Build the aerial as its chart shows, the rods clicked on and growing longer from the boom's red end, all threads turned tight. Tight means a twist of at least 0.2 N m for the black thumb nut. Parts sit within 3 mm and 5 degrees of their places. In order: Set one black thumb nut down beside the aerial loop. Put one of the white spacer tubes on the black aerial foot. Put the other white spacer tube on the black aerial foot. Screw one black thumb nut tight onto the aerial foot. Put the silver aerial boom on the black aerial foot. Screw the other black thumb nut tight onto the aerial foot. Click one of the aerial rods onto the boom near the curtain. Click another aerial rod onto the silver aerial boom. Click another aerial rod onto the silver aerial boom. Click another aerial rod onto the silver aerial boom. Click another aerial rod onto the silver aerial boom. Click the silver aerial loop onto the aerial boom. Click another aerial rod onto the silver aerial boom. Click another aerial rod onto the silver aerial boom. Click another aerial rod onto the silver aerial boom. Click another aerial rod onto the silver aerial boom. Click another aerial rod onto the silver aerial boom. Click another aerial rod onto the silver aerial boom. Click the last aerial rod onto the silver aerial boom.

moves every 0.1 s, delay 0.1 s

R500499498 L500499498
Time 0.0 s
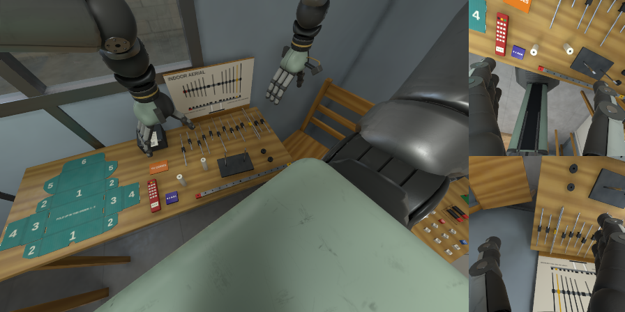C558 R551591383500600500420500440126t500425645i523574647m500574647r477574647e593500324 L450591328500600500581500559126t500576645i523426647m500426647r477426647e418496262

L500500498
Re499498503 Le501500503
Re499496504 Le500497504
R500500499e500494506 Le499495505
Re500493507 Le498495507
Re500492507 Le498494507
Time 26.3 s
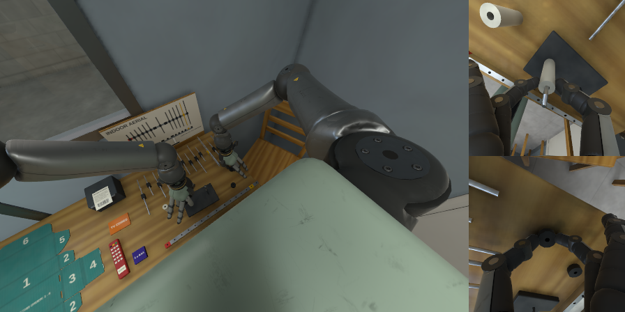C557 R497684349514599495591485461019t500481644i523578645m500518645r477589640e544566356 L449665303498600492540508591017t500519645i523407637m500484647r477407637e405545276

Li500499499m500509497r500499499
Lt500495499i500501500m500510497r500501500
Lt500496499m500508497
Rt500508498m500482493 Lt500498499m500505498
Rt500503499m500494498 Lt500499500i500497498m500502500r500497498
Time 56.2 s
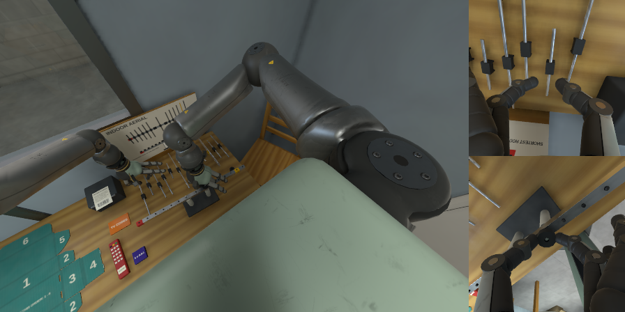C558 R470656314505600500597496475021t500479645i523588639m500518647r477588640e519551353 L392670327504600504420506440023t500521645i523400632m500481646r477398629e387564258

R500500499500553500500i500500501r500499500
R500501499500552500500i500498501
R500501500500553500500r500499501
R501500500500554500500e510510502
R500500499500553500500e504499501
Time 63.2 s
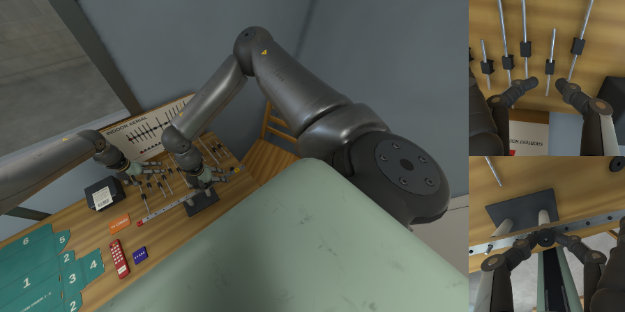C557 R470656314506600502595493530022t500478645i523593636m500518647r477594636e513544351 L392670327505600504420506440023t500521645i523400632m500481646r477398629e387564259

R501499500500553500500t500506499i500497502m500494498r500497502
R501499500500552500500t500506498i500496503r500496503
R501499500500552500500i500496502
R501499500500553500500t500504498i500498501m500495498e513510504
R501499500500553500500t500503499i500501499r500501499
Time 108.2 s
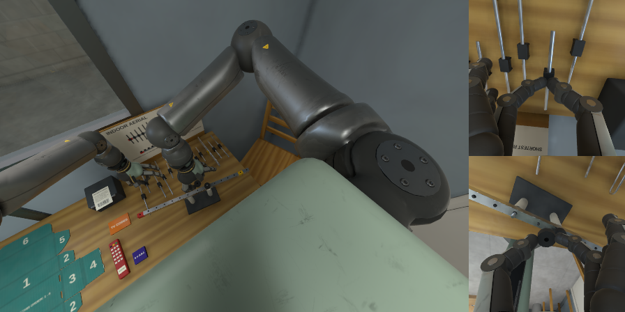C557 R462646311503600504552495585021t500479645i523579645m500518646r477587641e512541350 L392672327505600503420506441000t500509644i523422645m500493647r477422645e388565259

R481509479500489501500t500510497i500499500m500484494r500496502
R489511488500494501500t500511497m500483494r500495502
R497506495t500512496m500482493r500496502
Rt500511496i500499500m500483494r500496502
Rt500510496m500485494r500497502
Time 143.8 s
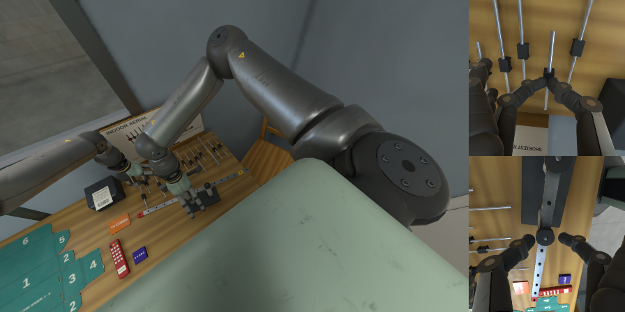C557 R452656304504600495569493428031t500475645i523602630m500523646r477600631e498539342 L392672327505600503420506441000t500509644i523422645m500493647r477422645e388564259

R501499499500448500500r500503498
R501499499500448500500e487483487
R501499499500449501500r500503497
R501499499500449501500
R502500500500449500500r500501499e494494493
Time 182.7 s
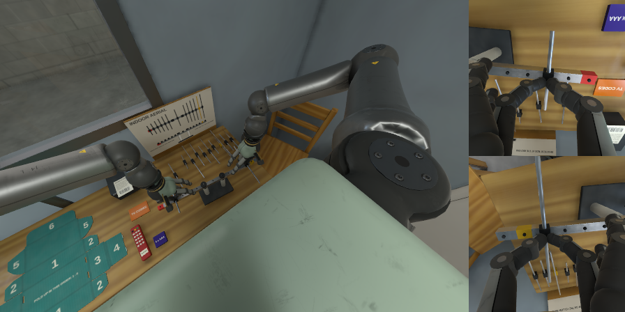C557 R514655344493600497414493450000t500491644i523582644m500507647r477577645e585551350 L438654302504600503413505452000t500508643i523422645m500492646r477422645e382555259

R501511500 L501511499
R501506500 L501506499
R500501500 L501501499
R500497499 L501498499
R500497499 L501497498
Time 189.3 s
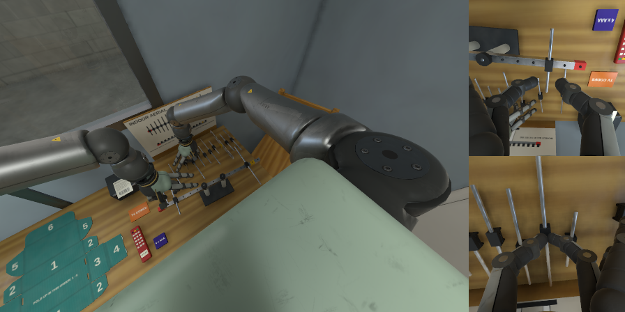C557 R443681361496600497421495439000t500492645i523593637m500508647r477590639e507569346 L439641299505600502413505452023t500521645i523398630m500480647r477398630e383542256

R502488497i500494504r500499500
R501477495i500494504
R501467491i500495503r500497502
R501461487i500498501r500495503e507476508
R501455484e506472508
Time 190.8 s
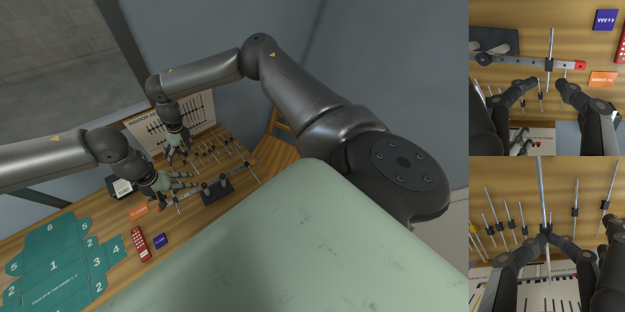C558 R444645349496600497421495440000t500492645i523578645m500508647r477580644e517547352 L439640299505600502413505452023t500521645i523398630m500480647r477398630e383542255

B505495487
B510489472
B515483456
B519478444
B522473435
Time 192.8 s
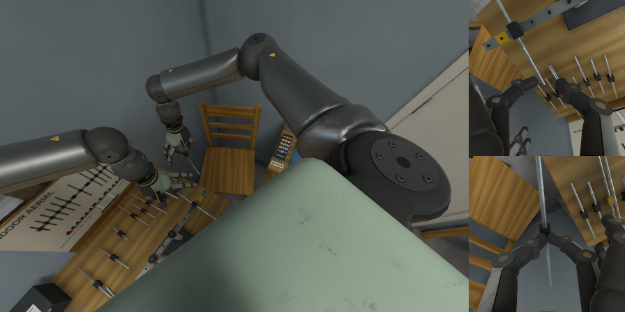C558 R444645349496600497420495440000t500492645i523577645m500508647r477577645e517547352 L439640299505600502413505452023t500521645i523398630m500480647r477398630e383542255

hold
hold
L492500501500511500500
L483502504500523500500
L479506505500530500500
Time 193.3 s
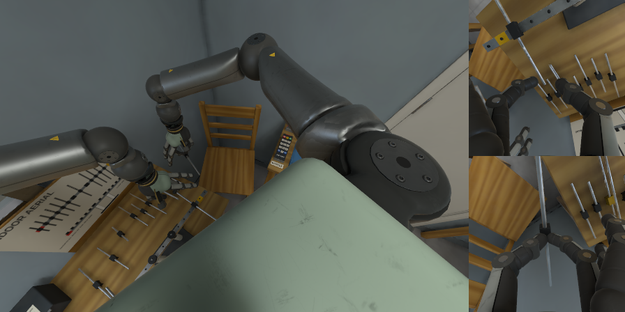C557 R444645349496600497421495439000t500492645i523577645m500508647r477577645e517547353 L438640300505600502410505457023t500521645i523398630m500480647r477398630e383542255

L480510504501534500500
L480512504501536500500e500497499
L480512504501536500500
L481512504501536500500
L482513504500536501500
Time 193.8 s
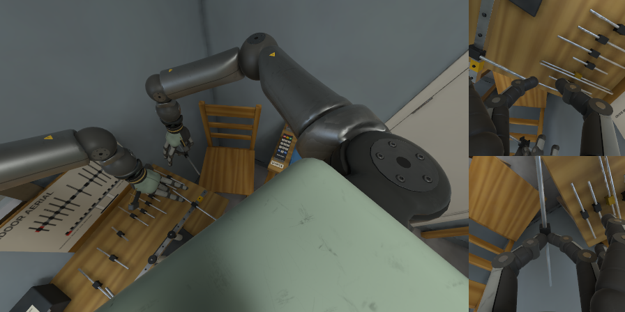C558 R445644349496600497421495439000t500492645i523577645m500508647r477577645e517547352 L427645302505600499402506518023t500521645i523398630m500480647r477398629e382540253

L482513504500536501500
L482513504501536500500e505498506
L481513504501536500500
L481513504501536500500
L482513504500536500500
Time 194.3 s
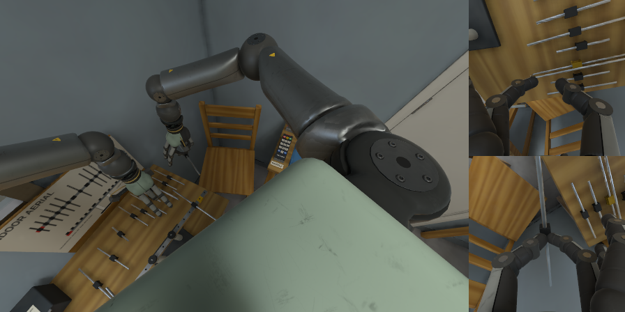C558 R444645349496600497421495440000t500492645i523577645m500508647r477577645e517547352 L416654305503600496434505575023t500521645i523398630m500480647r477398629e383540255

L482513504500536500500
L482513504501536500500e503511504
L481514504501536500500e499519500
L482514503501536500500e498519499
L483514503501535500500e500515501
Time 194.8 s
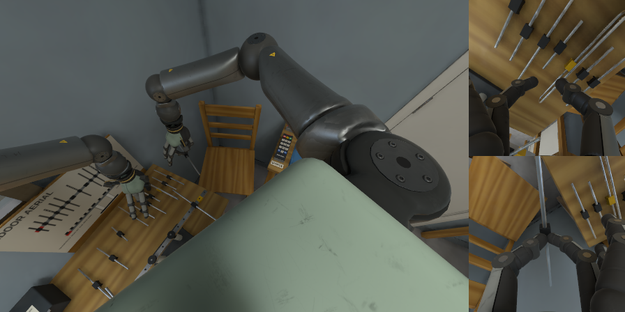C558 R445644349496600497421495439000t500492645i523577645m500508647r477577645e517547352 L406661308501600495495505600023t500521645i523398630m500480647r477398629e384543257

L484516502500531501500e502515504
L487516502500525501500e503516504
L493510501500515500500e501513501
Le501506501
hold
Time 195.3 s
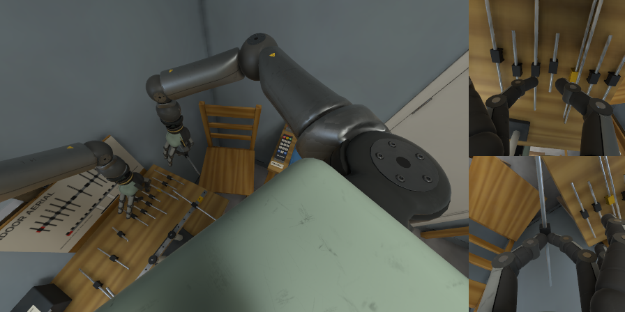C558 R444645349496600497421495439000t500492645i523577645m500508647r477577645e517547352 L398669310498600495544505590023t500521645i523398630m500480647r477398629e384550257

hold
hold
hold
L501499500
L502499501
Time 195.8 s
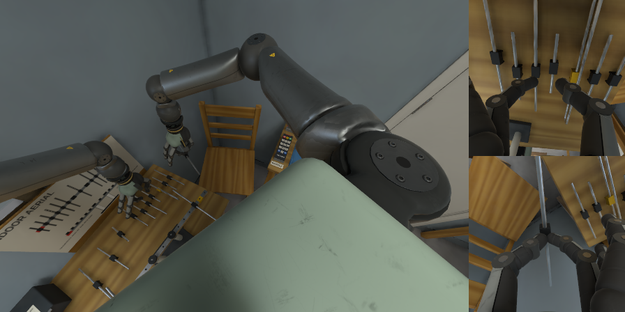C558 R445645349496600497421495440000t500492645i523577645m500508647r477577645e517547352 L398669310498600495544505590023t500521645i523398630m500480647r477398629e384551257

hold
hold
hold
L501511501m500501500
L502523503501499501500t500493498i500501501m500512496r500502501
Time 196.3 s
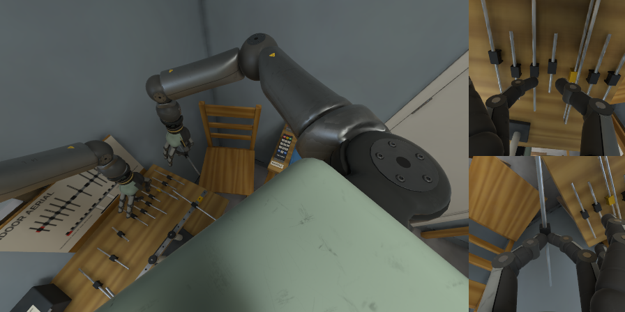C558 R445645349496600497421495439000t500492645i523577645m500508647r477577645e517547352 L398669310498600495544505590023t500521645i523398630m500480647r477398629e385551257

L502525502t500499500i500500499m500502500r500499500
L501518501t500496499m500507498r500499500
L501509499500500500500t500487495i500502502m500518492r500503503
L501502499t500500501i500498498m500497501r500499500
Li500496496
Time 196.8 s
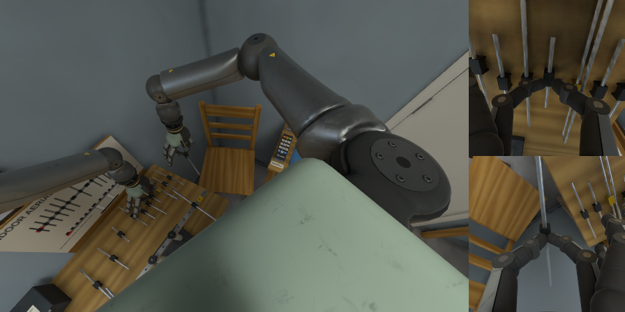C558 R445645349496600497421495439000t500492645i523577645m500508647r477577645e517547352 L399679311498600496543505590000t500513642i523401633m500495642r477400631e388558260

hold
Lt500501501m500499502
Lt500496501m500504501
L501500499t500495500
Lt500495500m500506500
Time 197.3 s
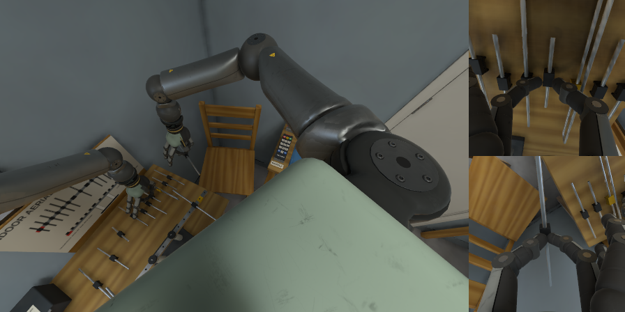C558 R445645349496600497421495440000t500492645i523577645m500508647r477577645e517547352 L399679311498600496543505590010t500515645i523401633m500487647r477397629e388558260

Lt500494500m500506500
Lt500495500m500506500
Lt500494500m500506499
Lt500496498i500496497m500508496r500501501
Lt500489495i500499499m500518491r500504504
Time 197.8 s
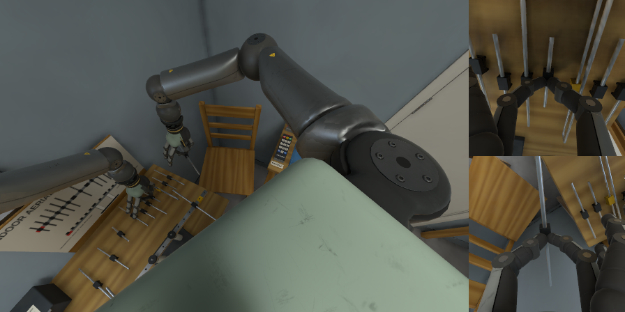C557 R444645349496600497421495439000t500492645i523577645m500508647r477577645e517547352 L399679312498600496543505590000t500509645i523401633m500492648r477397629e387558260

Lt500484491i500502502m500527484r500506505
Lt500482490i500506505m500530482r500506505
Li500506505r500506505
L501499499i500506505r500506505
L501495499i500506504r500507505
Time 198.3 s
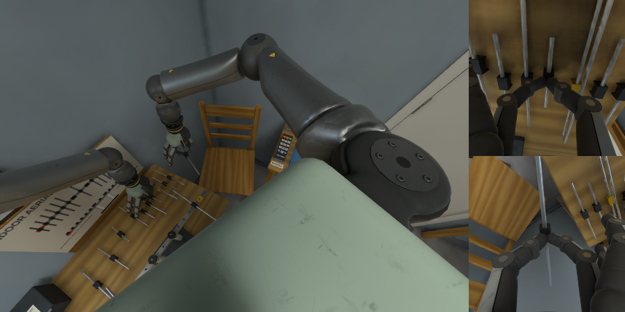C558 R444645349496600497421495439000t500492645i523577645m500508647r477577645e517547352 L399679311498600496543505590000t500508645i523405636m500492647r477404635e387558260

L500489499
R501499499 L500482499i500504502r500504502
L501478499i500505503r500505503
L500479499i500506503r500506503
L500483499i500506503r500506503
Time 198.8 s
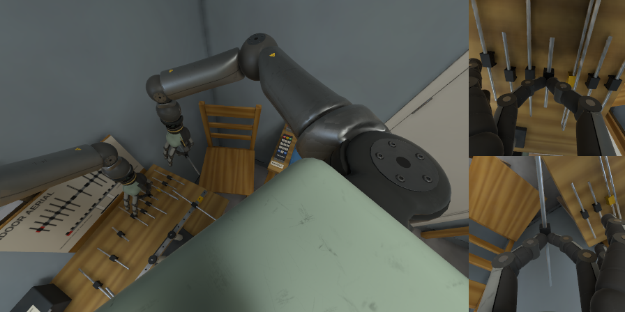C558 R445645349496600497421495439000t500492645i523577645m500508647r477577645e517547352 L399672311497600496543505590000t500508645i523413641m500493647r477413641e386554258

L501489499
Li500505502r500505502
hold
hold
B499499503
B498495514
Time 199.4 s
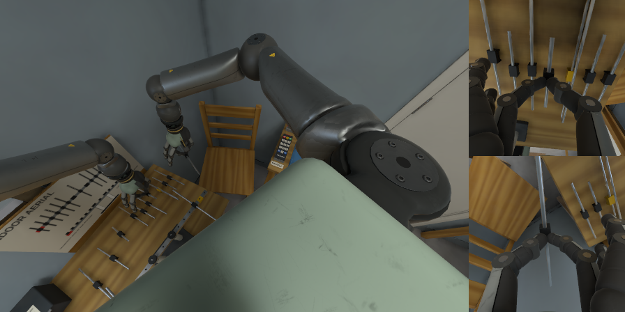C558 R445645349496600497421495440000t500492645i523577645m500508647r477577645e517547352 L399668311498600496543505590000t500508645i523421644m500493647r477421644e385551258

L500499499 B496490529
B493485543
B491481554
B490478563
B489476570
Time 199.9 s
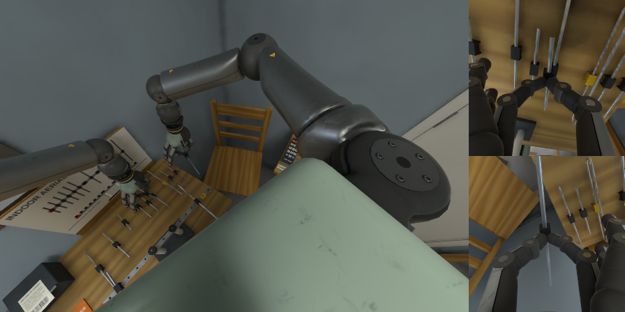C558 R445645349496600497421495439000t500492645i523577645m500508647r477577645e515547353 L399668311498600496543505590000t500508645i523421644m500493647r477421644e386550254

B489475572
B490475572
B491477566
B491480559
B492484548
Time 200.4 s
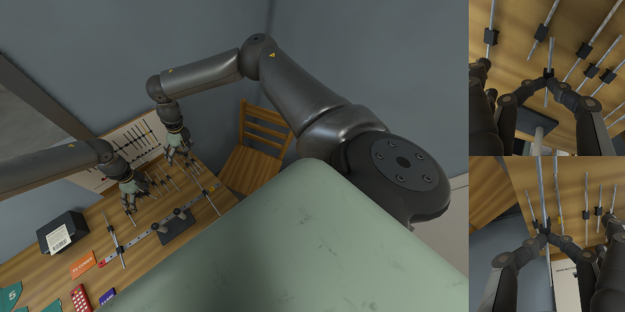C557 R444645349496600497421495440000t500492645i523577645m500508647r477577645e515547353 L399668311498600496543505590000t500508645i523421644m500493647r477421644e385551255

B494488535
B497493520
hold
hold
hold
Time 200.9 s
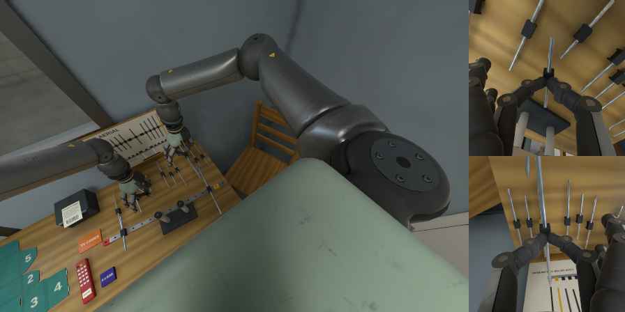C557 R444645349496600497421495439000t500492645i523577645m500508647r477577645e516547353 L399668312498600496543505590000t500508645i523421644m500493647r477421644e384551258

hold
hold
hold
hold
hold
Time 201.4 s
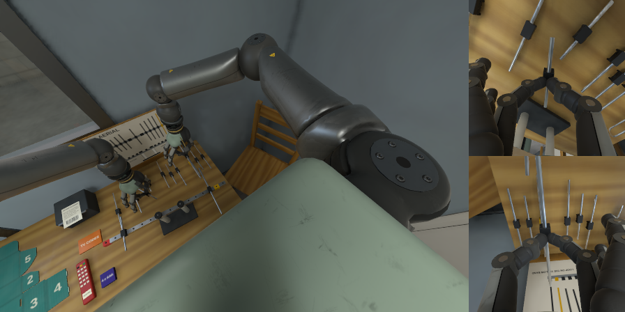C557 R445645349496600497421495439000t500492645i523577645m500508647r477577645e517547352 L399668311498600496543505590000t500508645i523421644m500493647r477421644e385551258

R509495493500501500500 L500485499
R520491485 L500469498
R532493478500503500500e524487507 L500456496500502500500
R539498472500504500500e527488507 L501453490500505500500
R541501470500504500500 L498455479500510500500
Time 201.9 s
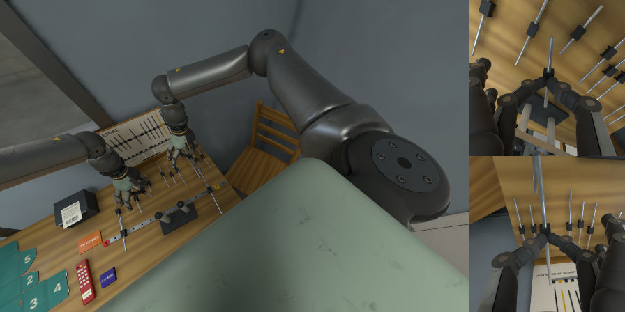C558 R454643342496600497419495442000t500492645i523577645m500508647r477577645e527543355 L399654310497600496545505589000t500508645i523421644m500493647r477421644e382539253

R541503470500504500500 L495463467500515500500
R541505470499504500500 L492478456499518500500
R540504471499504500500 L492491451499518500500
R539505471500504499500e522504502 L492500449500518499500e481501459
R537506473500503499500e518504501 L492505449500517499500e481510456
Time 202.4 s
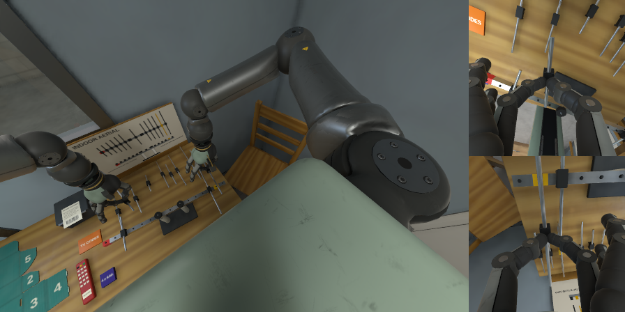C557 R474645328495600497415494448000t500492645i523577645m500508647r477577645e540546357 L396642292496600497567505574000t500508645i523421644m500493647r477421644e374530238

R530508478500502499500e515507500 L492508448499517500500e482519454
R521509485500502500500e510508500 L492509452499516500500e486517456
R511506492 L494510462500512500500e491512464
R504502497499500499500 L497510474500508500500e495511477
L499507486e497510488
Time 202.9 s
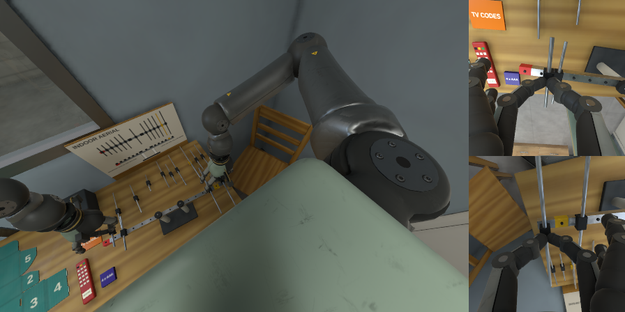C557 R488649319495600498413495451000t500492645i523577645m500508647r477577645e547549358 L391646268496600498585504552000t500508645i523421644m500493647r477421644e365536214

Le499505497
hold
hold
hold
hold
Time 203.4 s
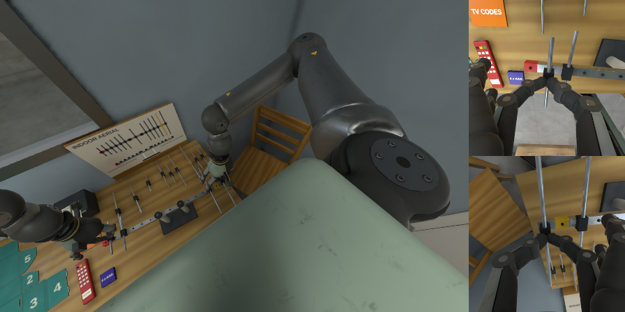C557 R488649319496600497413495451000t500492645i523577645m500508647r477577645e547549358 L391648264496600498587505549000t500508645i523421644m500493647r477421644e364539210

R501502500501500501500 L500502499500501500500
R501506500501499501500 L500506500
R502507500 L500508500
R501507500500499500500 L500507500500500501500
R501506499 L500506500
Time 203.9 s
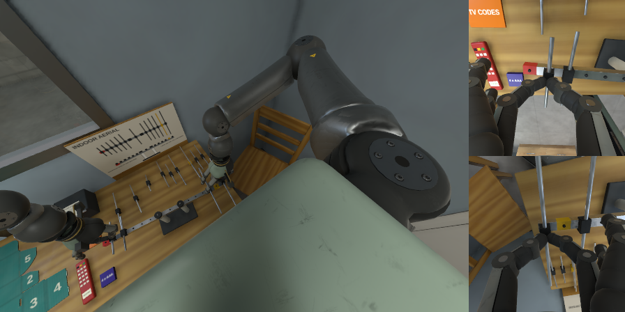C557 R488651319495600498413495450000t500492645i523577645m500508647r477577645e547550358 L391650265496600497587505548000t500508645i523421644m500493647r477421644e364540211

R501504499 L501505499e499507500
R501504499 L501504499e499508499
R501504499 L501504499e499510498
R501506500 L501506499e500509502
R501510500 L501509499
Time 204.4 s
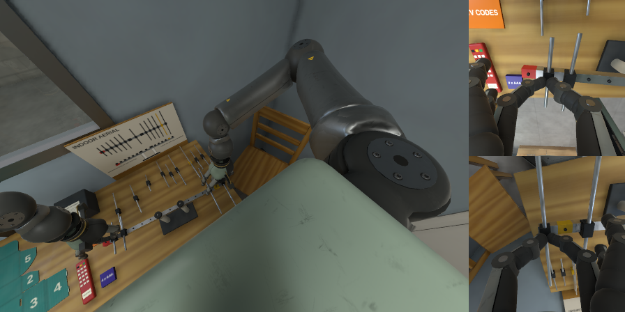C557 R488653319495600497414495450000t500492644i523577645m500508647r477577645e547552358 L390653265495600498587505548000t500508645i523421644m500492647r477421644e364544211

R501514500 L500513499
R501516500 L500516499
R500516500 L500516499
R500516500 L500516499
hold
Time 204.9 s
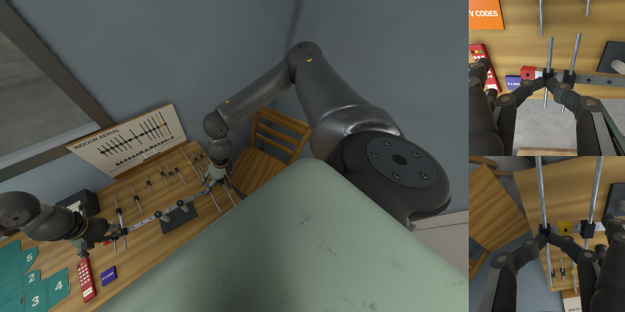C557 R486655320495600498414494450000t500491643i523577645m500508646r477577645e545553359 L389654267494600498587506548000t500508644i523421644m500491647r477421644e362546214

R500515501 L500515499
R500510501 L500510499
R501505500 L500505498
R501501500 L500500498
R501497500 L500497499
R501496500 L500496499
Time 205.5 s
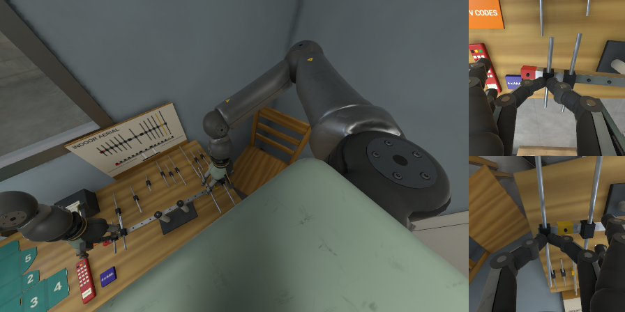C557 R487654319496600497414495450000t500491644i523577645m500508646r477577645e547553358 L390653265495600498587505548000t500508644i523421644m500492647r477421644e364545212

hold
hold
hold
R501498499i500501500r500501500 Li500501501r500501501
Rt500510495i500507497m500481489r500507497 L501498499t500488494i500495498m500520488r500495498
Rt500497499i500514492m500498497r500514492 L501497499t500502498i500486492m500502496r500486492
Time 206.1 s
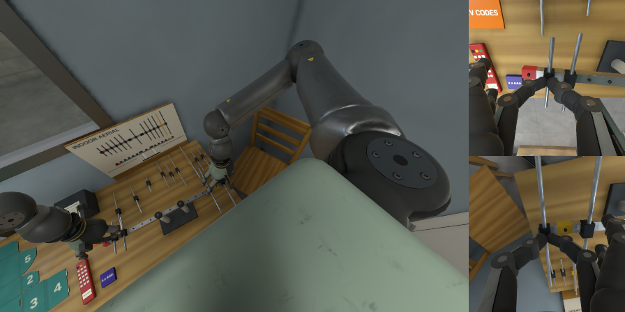C557 R488654318496600497414495450000t500491644i523578645m500507647r477578645e547553357 L391653265495600497587505548000t500509645i523421645m500493647r477421645e364545210

R501496500t500488501i500514492m500511500r500516490 L501495499t500511500i500486492m500489499r500482488
R501493500t500486501i500513491m500514500r500514491 L501493500t500512500i500487491m500486500r500484489
R500492500t500489501i500512491m500513501r500510493 L502493501i500488491
R493490506t500495500i500510492m500506500r500507495 L501489509i500490492m500494501r500494496
R484489514500499500500i500506495m500502500r500506496 L501487521i500494495r500496497
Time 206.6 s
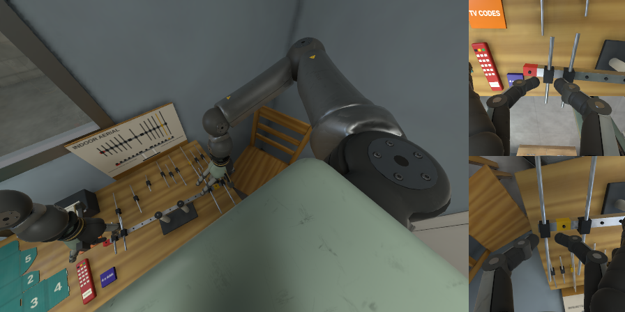C557 R487651319495600497414495450022t500479645i523598633m500519646r477597633e547551358 L390650265495600497587505548021t500520645i523402632m500481646r477401632e364544210

R474492523500498500500i500503498e485491501 L501495536t500501500
R466496529500498500500e478492500 L502506547
R462499532500498500500 L502514551
R462500532500498501500r500502498 L501517551500499500500
R464500531501498501500 L501517550
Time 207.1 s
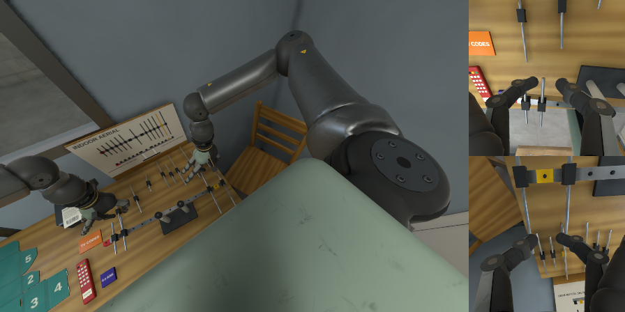C557 R471649333496600497415495447024t500479645i523603629m500520646r477601631e539548357 L391652287495600497587506548023t500521645i523398629m500481647r477397629e368544228

R464499531501498501500 L502517550
R463501531501498500500e466500494 L502517549
R463505531500498500500e464500492 L502518550e531514546
R465513529500498501500 L501518548
R469521527501498501500 L501518546
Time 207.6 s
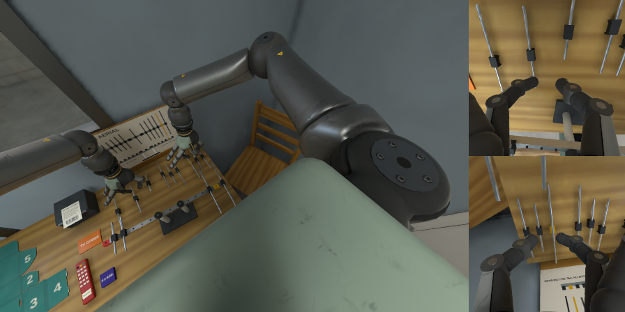C558 R448651352496600496418494444024t500479645i523603629m500520646r477601631e519548353 L391663318496600497587505549023t500521645i523398629m500481647r477397629e385553257

R478532519 L501517536
R486538512501499500500 L501515525
R494535505 L500508511
R498526501 L500502502
R501514499
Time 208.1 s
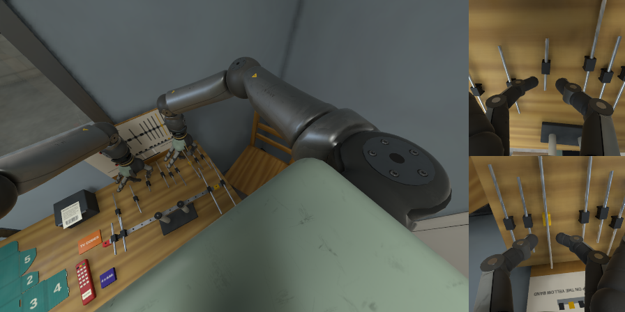C558 R441667358496600497419495442024t500479645i523603629m500520646r477601631e509558348 L391669329495600497587505549023t500521645i523398629m500481647r477397629e396559267

hold
hold
hold
hold
hold
L500499497
